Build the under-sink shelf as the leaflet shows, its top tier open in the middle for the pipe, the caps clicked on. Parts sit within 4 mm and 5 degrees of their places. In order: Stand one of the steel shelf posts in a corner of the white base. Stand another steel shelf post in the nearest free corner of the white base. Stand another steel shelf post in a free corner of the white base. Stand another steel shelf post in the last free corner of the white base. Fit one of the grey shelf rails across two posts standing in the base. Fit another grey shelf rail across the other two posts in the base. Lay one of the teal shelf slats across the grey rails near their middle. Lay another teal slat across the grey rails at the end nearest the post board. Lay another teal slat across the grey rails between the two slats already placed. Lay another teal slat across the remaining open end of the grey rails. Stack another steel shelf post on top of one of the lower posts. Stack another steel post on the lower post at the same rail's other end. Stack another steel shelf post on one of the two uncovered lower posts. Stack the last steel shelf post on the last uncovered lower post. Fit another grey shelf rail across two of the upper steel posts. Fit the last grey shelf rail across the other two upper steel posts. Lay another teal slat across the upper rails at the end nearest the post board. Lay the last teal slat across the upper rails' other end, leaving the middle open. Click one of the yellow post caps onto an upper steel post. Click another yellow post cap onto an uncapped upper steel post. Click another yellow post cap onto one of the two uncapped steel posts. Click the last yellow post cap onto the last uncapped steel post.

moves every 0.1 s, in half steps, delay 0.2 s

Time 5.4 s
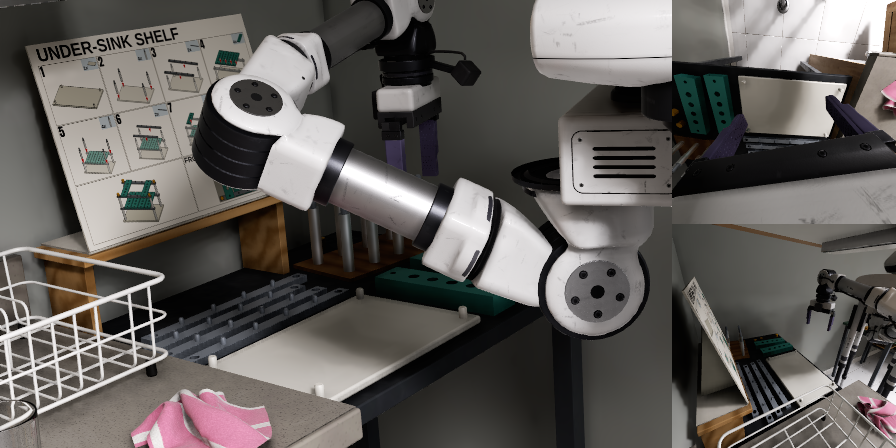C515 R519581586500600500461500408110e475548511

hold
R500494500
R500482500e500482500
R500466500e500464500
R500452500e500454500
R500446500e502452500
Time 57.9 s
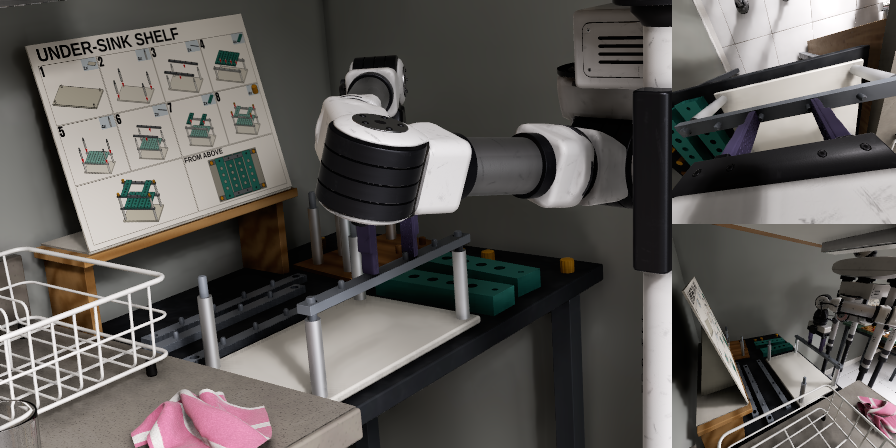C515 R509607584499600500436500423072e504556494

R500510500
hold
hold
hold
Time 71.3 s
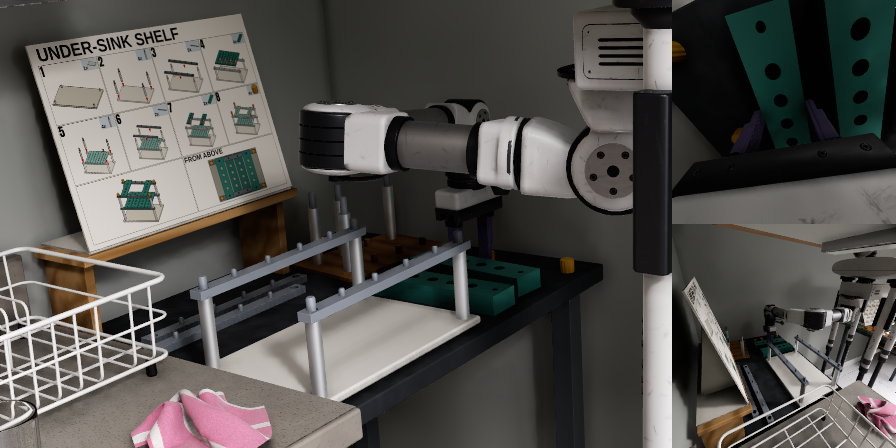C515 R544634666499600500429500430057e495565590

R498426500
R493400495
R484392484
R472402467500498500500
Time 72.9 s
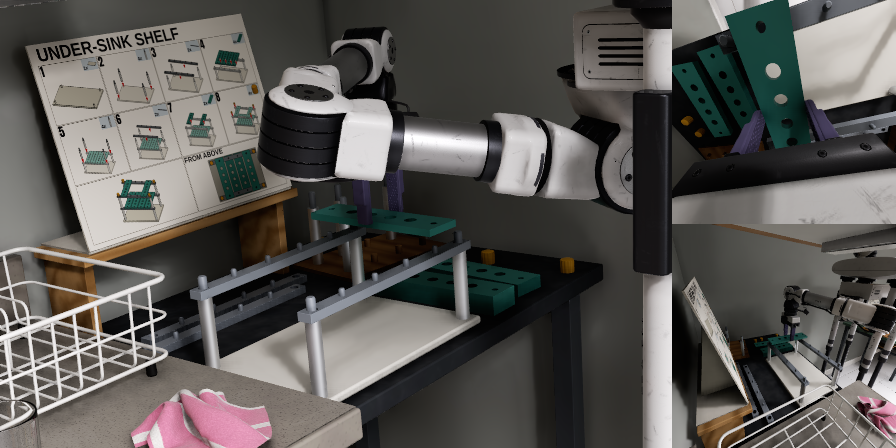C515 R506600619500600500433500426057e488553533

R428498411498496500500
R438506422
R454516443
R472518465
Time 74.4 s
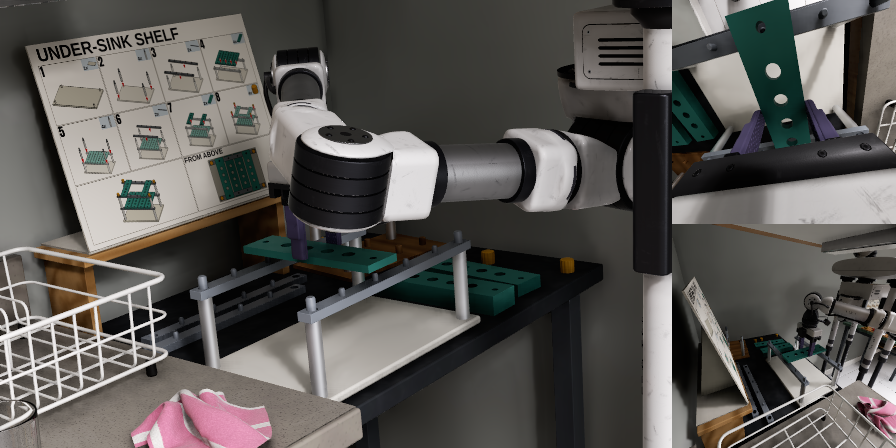C515 R485603593500600500436500424057e497560505

R500510500
R502512500
R500512500
R500512500
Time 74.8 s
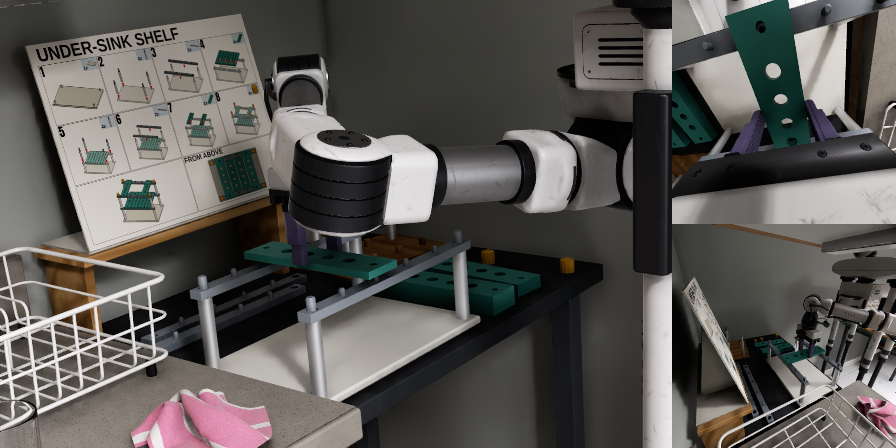C515 R485605593500600500436500424057e497561505

R500508500
hold
R500500500
hold
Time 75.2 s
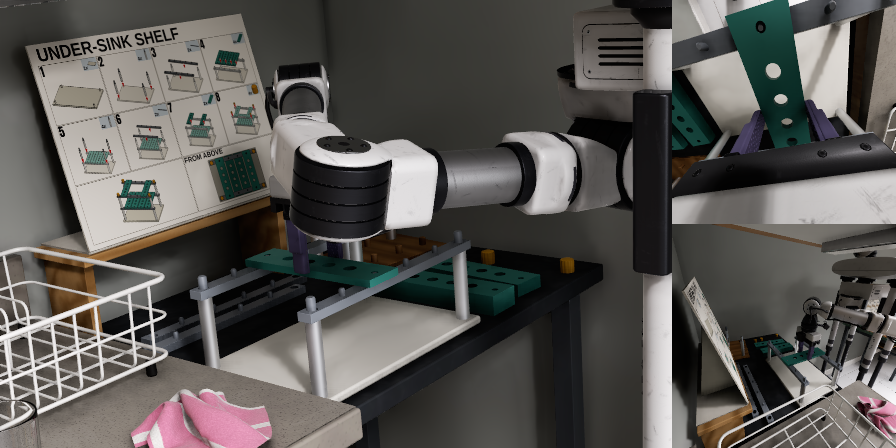C515 R485607593500600500436500423057e497562504

hold
R500500500500500500514
hold
hold
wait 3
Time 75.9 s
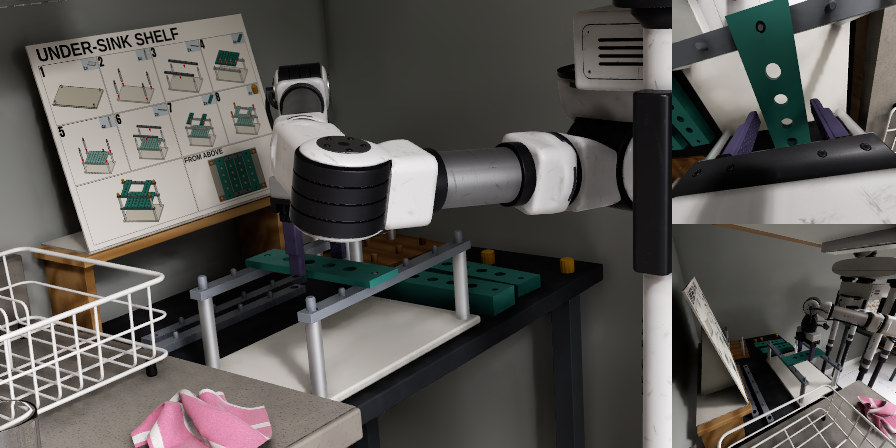C515 R485607593500600500436500423071e497562504

R500496500
R500488500
R509476511
R527464531
R544470552
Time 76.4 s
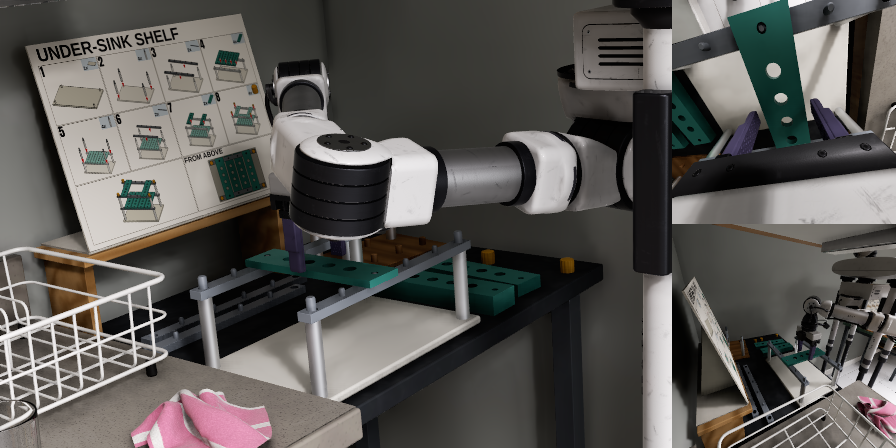C515 R485606593500600500436500423071e497562504

R557494568
R564514576
R566522577
R564524576
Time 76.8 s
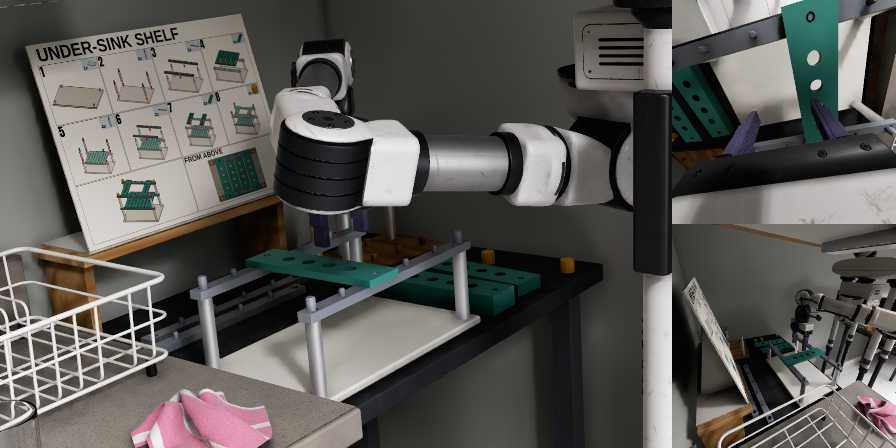C515 R495602605500600500436500423071e493557514

R564524576
R564524576
R564524576
R564526576
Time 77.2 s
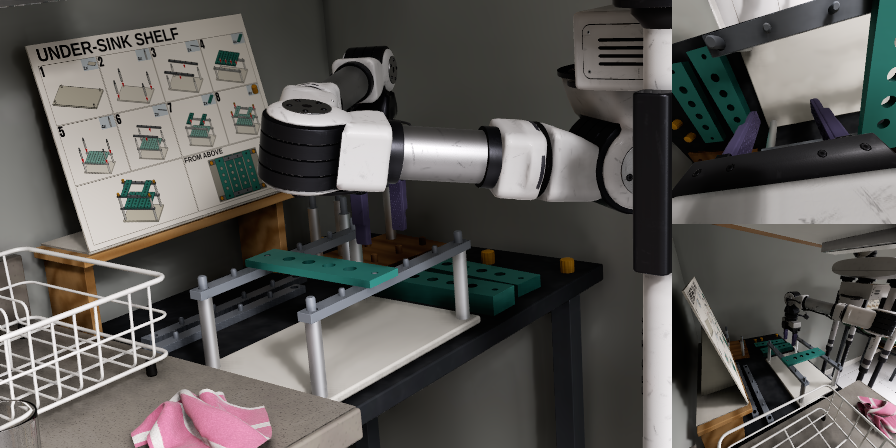C515 R509607622499600500436499423071e487557532

R564528576
R559540568
R550558559
R537566542
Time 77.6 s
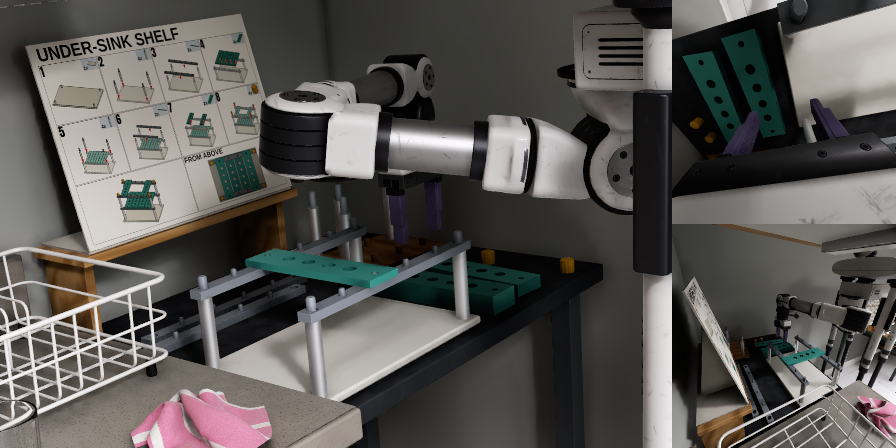C515 R523613638499600500436499423071e486557553

R520560522
R509542507
R502518502
R500504500
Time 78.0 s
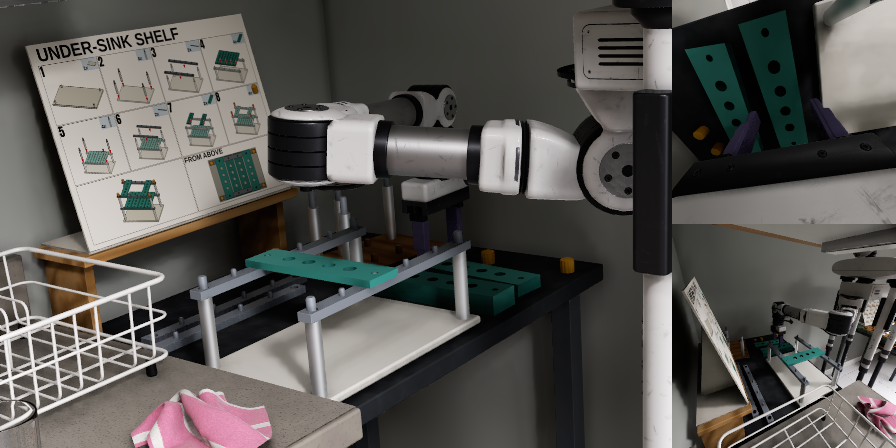C515 R529626646499600500436500423071e487562566

hold
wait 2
R500516500
R500534500
R500536500
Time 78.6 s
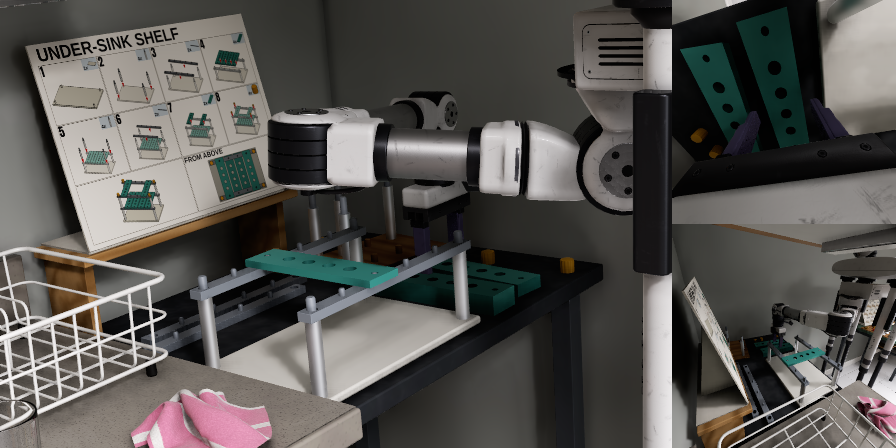C515 R529627646499600500436500423071e487564566

R500526500
R500514500
hold
hold
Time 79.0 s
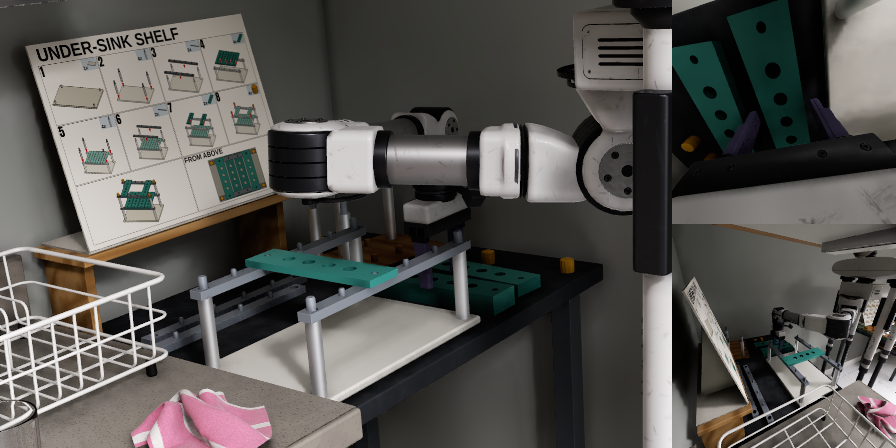C515 R529633646499600500436500423071e487567566

hold
R500500500500502500460
R500500500500502500460
R500500500500500500460
hold
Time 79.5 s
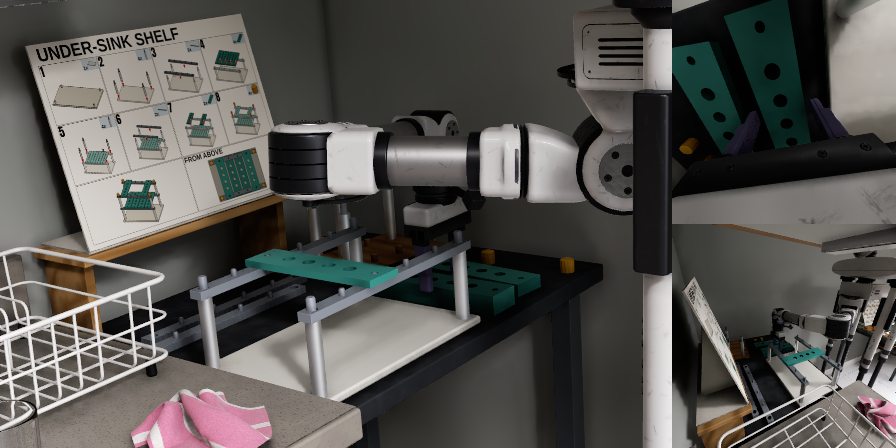C515 R529634646499600500435500424071e487567566

hold
R500500500500500500460
R500500500500500500490
R500500500500500500490
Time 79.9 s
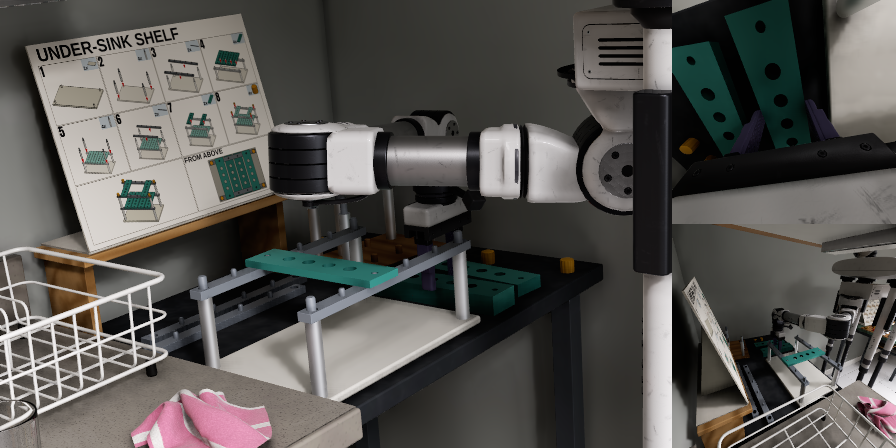C515 R529634646499600500435500424057e487567566

R500496500500500500490
R500488500
R500464500
R498432500
R496406496
R491396491e502454484
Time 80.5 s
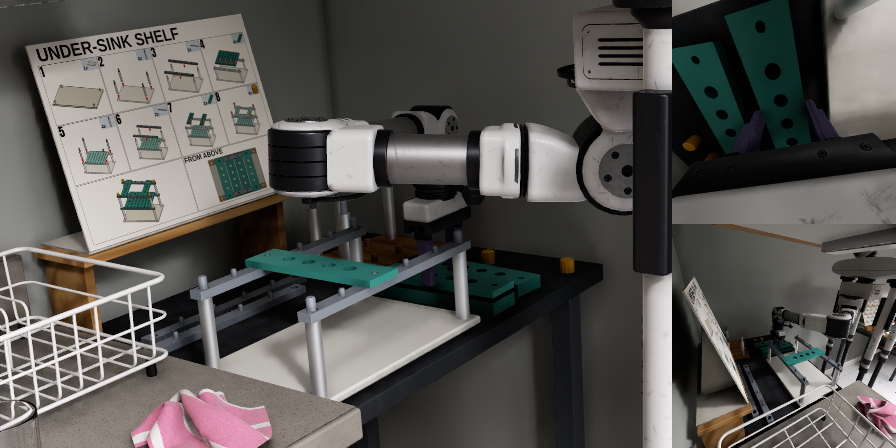C515 R529631646500600500435500424057e487565566

R480400478e501460470
R464410462
R452428445
R443448432
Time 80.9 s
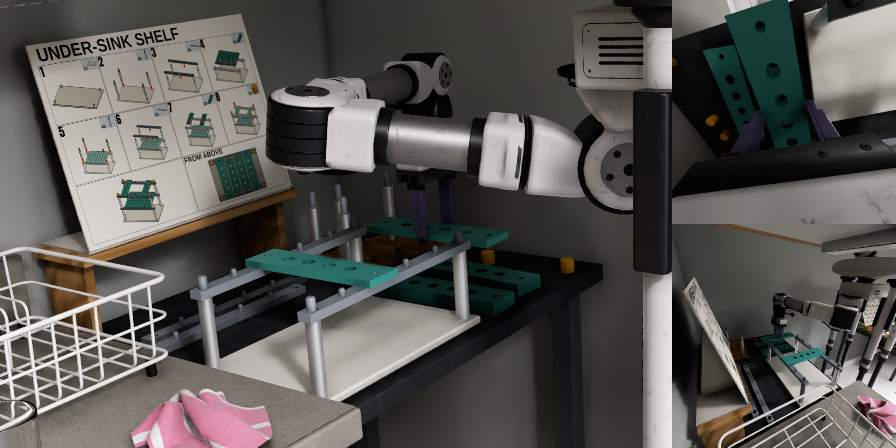C515 R527610643499600500435500424057e487556562

R436470422
R431486419
R443506432
R463524456
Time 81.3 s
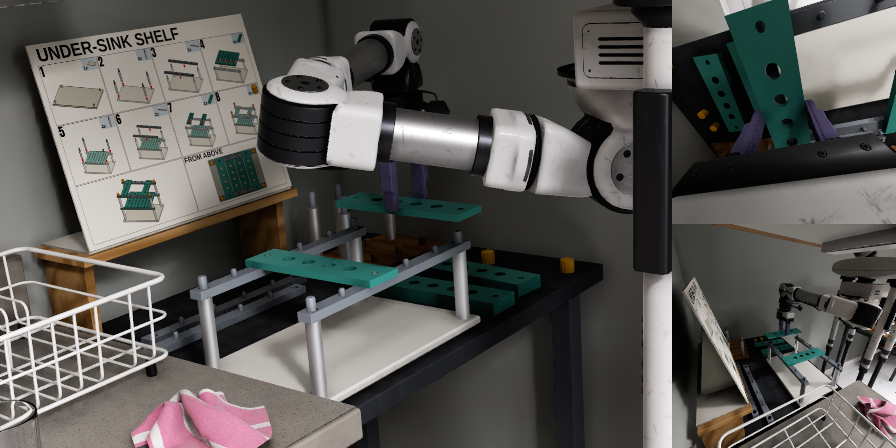C515 R518599632500600501435500424057e487552544

R482528478
R493518491
hold
R500502500
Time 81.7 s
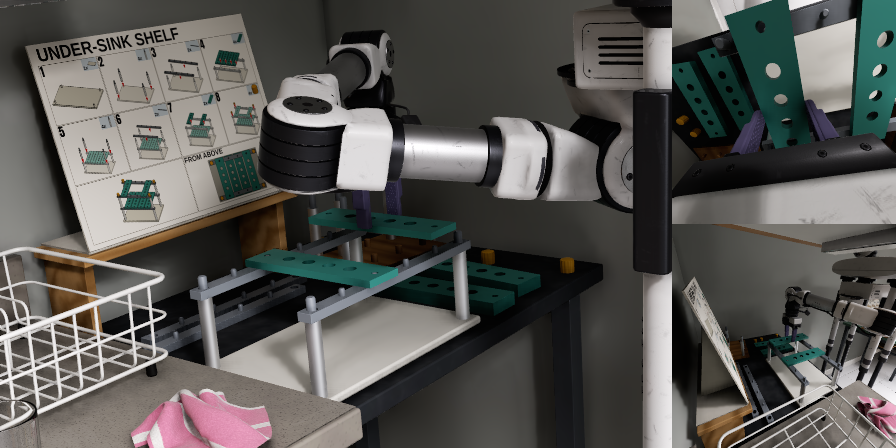C515 R507601619500600500435500424057e488556531

hold
hold
hold
hold
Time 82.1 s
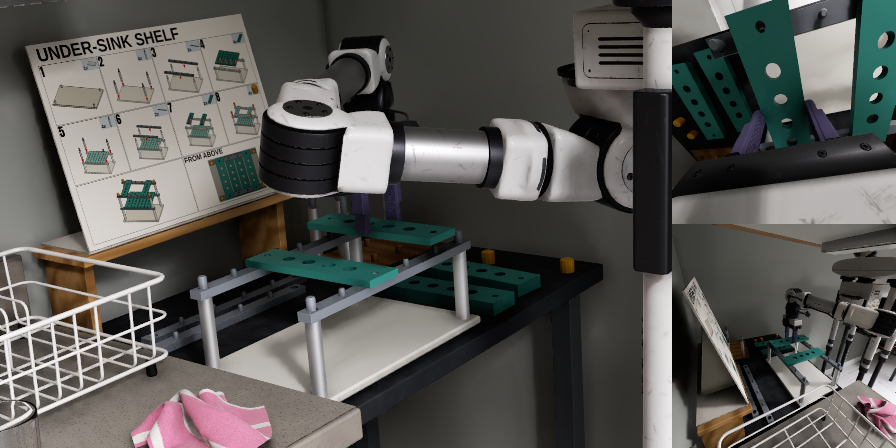C515 R507603618500600500435500424057e488557531

R500502500
R498506500
R498510502
R500510502
R502510500
R500512500
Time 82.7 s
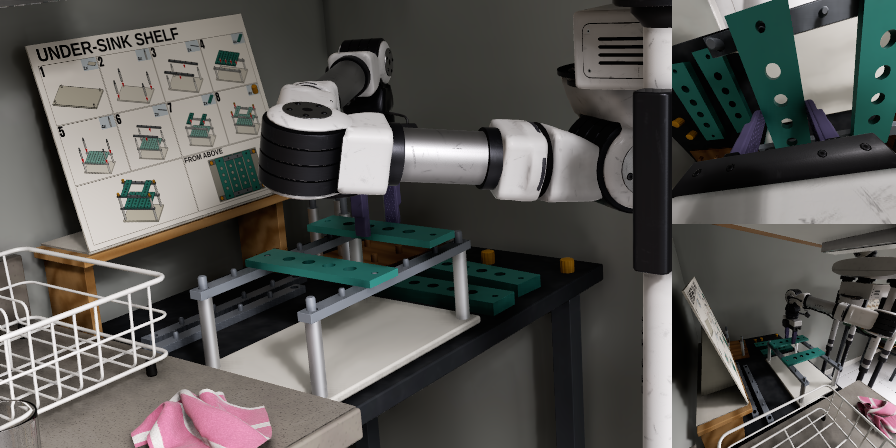C515 R506604619500600500435500424057e487557531

R500512500
R500510500
R500508500
hold
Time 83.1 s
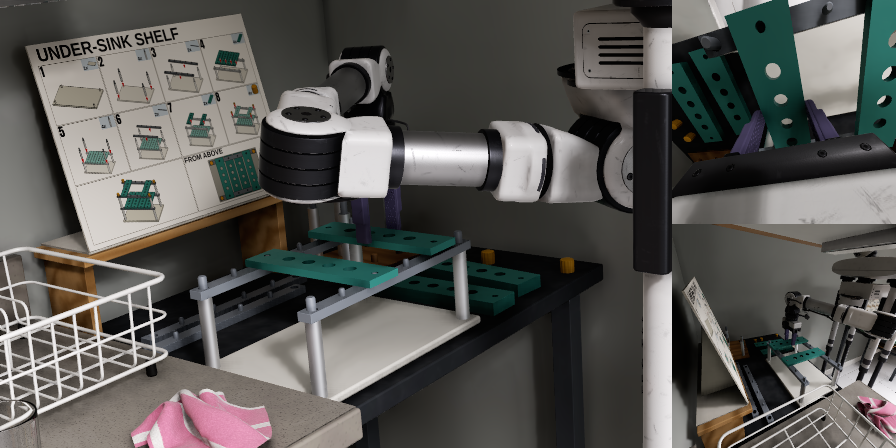C515 R506606619500600500435500424057e487559531

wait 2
R500500498500500500514
hold
R500500500
hold
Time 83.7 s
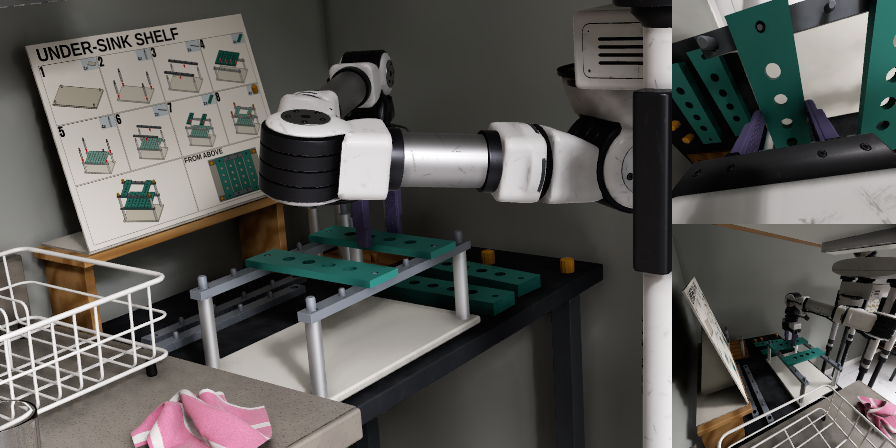C515 R506607619500600500435500424057e487559531

hold
hold
R500496500
R500488500
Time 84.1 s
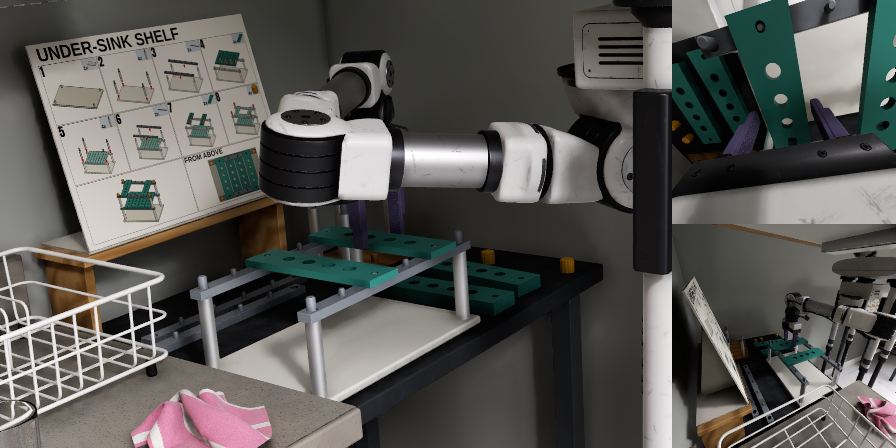C515 R506607619500600500435500424071e487559531

R509476511
R525462530
R541468550
R555490565
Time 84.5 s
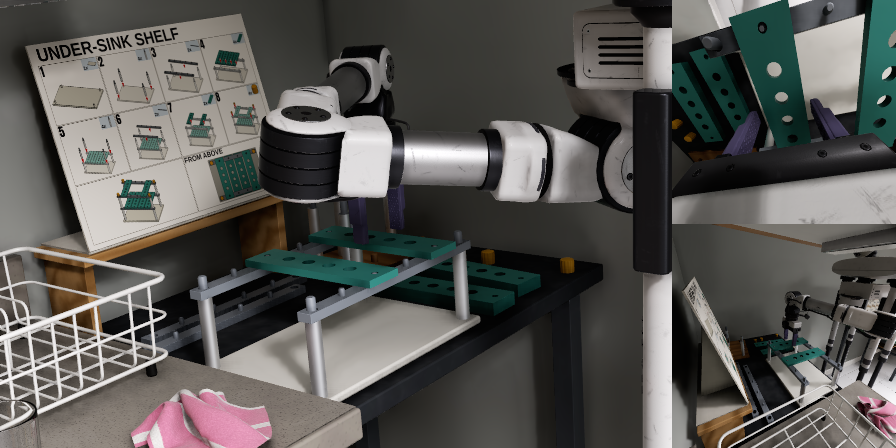C515 R507605619500600500435500424071e487558532

R562514572
R562528574
R555544567
R548560555
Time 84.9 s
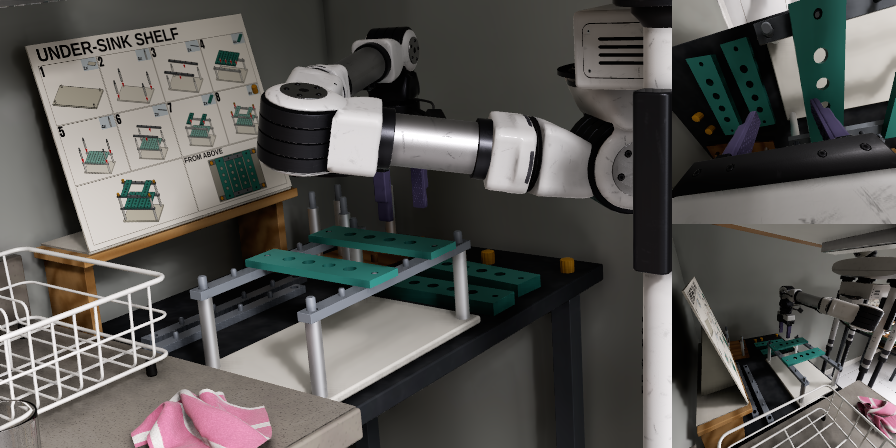C515 R518602632500600500435500424071e486554548

R536578538
R523590524
R511584511
R504566504
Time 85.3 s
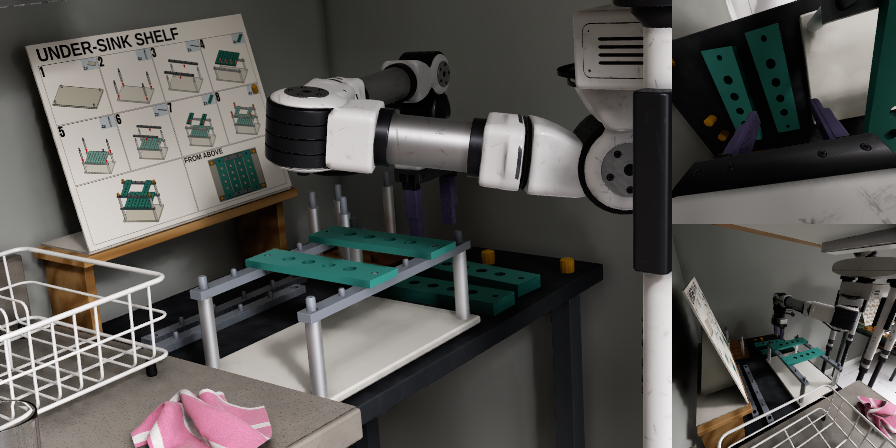C515 R528614644499600500435500424071e487558564

R500542500
R500520500
hold
hold
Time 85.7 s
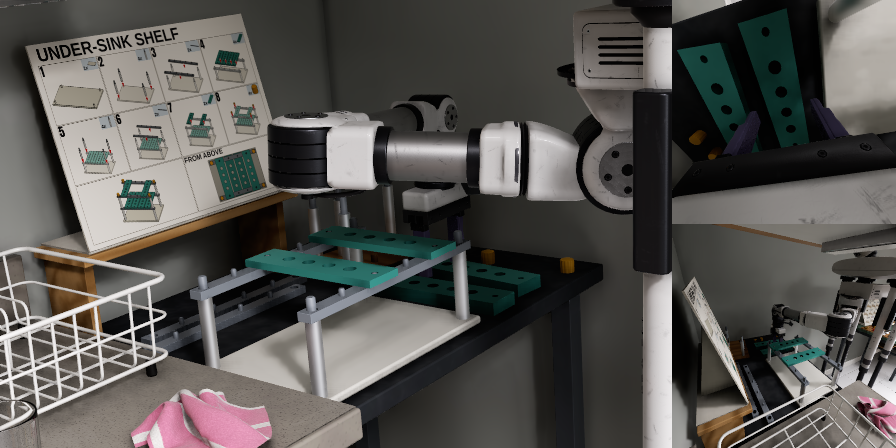C515 R529629646500600500435500424071e487565566

hold
hold
R500516500
R500532500
R500534500
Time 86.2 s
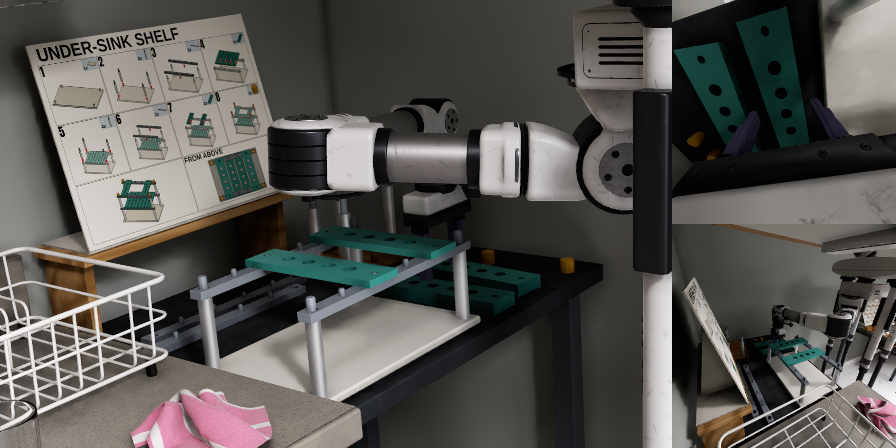C515 R529630646499600500435500424071e487565566

R500526500
R500514500
hold
hold
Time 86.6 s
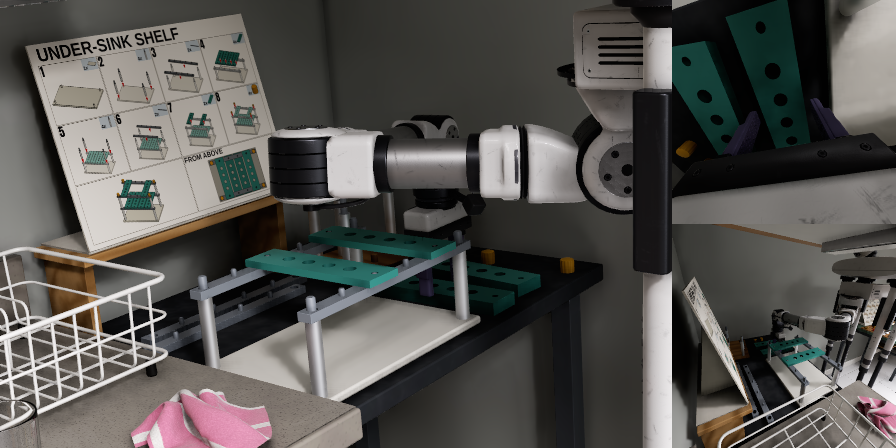C515 R529636646499600500435500424071e487568566

R500500500
R500500500500500500460
R500500500500500500460
R500500500500500500460
hold
R500500500500500500460
R500500500500500500490
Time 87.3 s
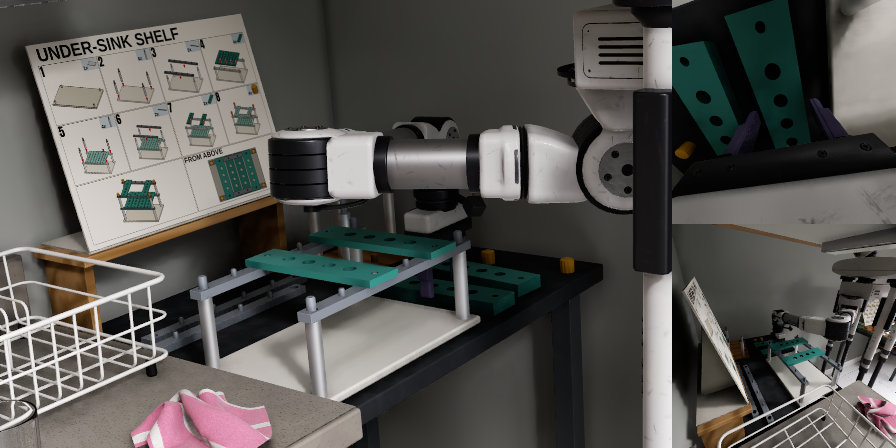C515 R529636646499600500435500424063e487569566

R500500500500500500490
R500492500500500500490
R500480500
R498450500
R498422500
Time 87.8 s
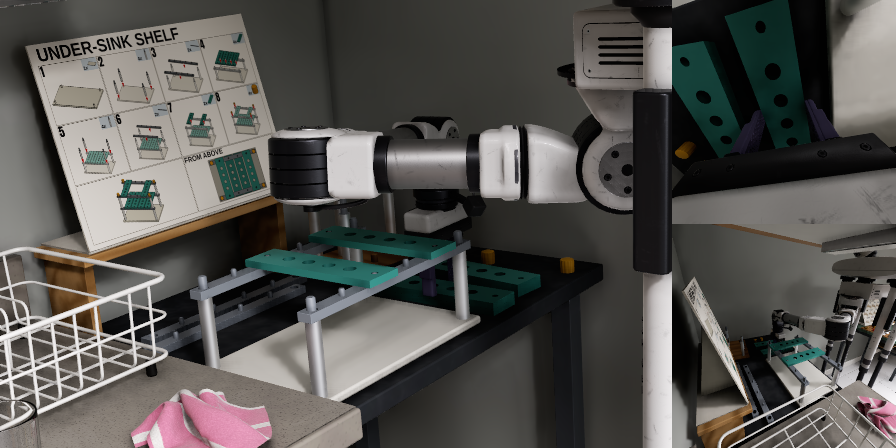C515 R529636646499600500435500424057e487568566

R498404498
R496402496
R487404487
R475410472e500466466
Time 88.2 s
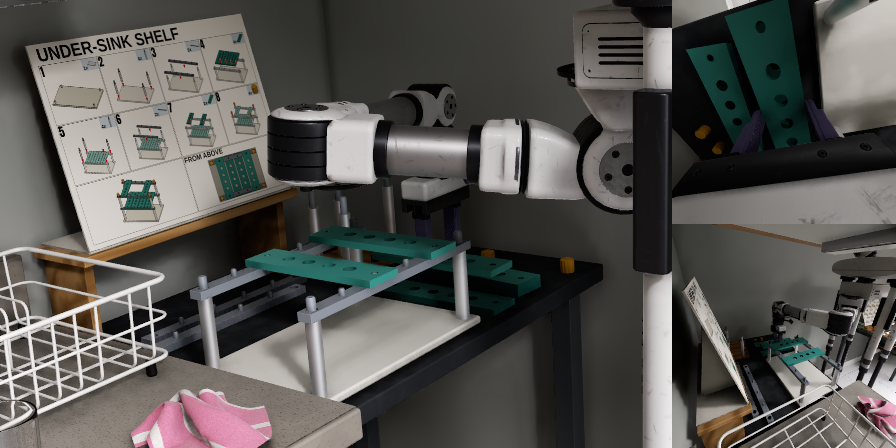C515 R529621646499600500435500424057e487561565

R459428454
R447450439
R440474430
R438492424
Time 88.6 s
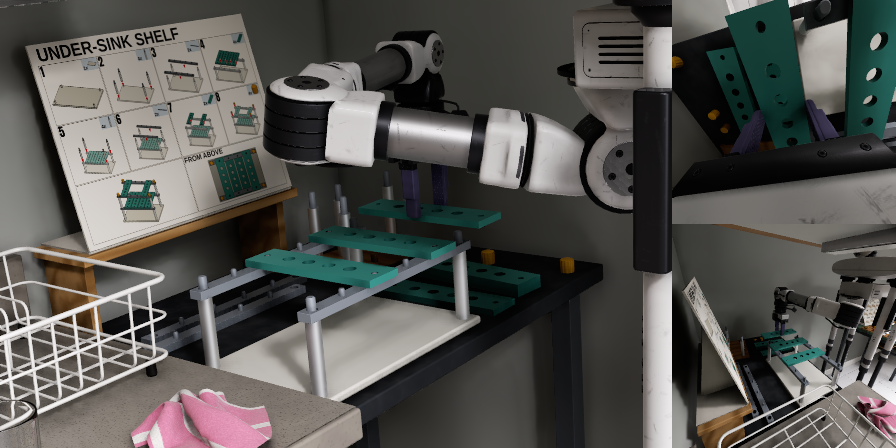C515 R524603640500600501435500424057e487553557

R436504422
R436508424
R436510424
R438510426
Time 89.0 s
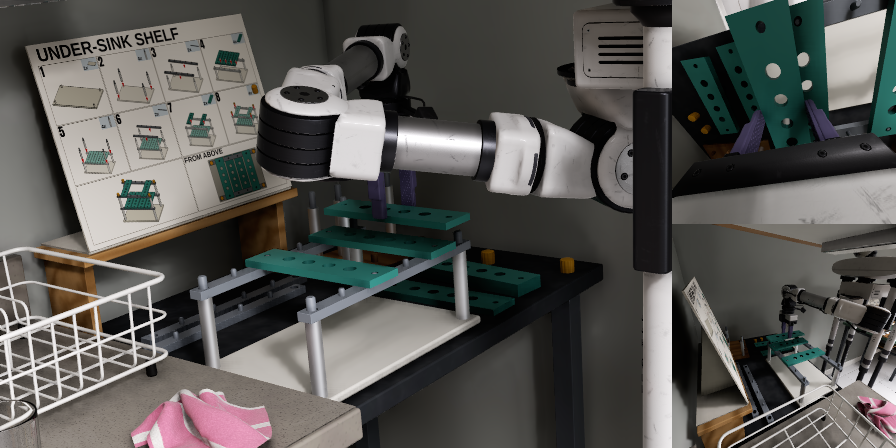C515 R511600624500600501435500424057e487555537

R450508441
R466506459
R480504478
R491502491
